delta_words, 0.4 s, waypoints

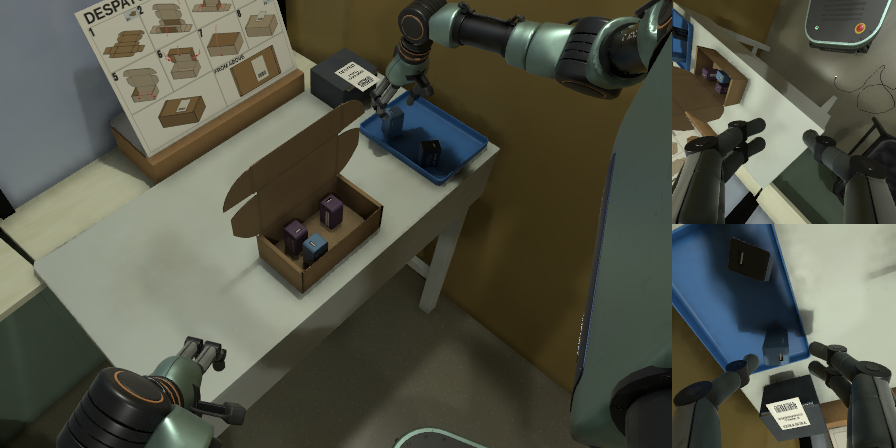R 151 818 935, -9 99 14, -87 -1 -49, 53, tips 0 -36 145, 12 35 146, -12 35 146. L -147 696 269, 11 87 48, -21 49 -85, 40, tips 0 29 145, 12 -28 146, -12 -28 146. Base. Camera 926, 2 80 60, 100 -3 0

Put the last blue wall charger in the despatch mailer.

R down 13 away 22 tipaway 0 open 1t500500500i500500500m500500500 L down 1 near 1 tipaway 0 close 1t500500500i500501500m500501500 B500500501
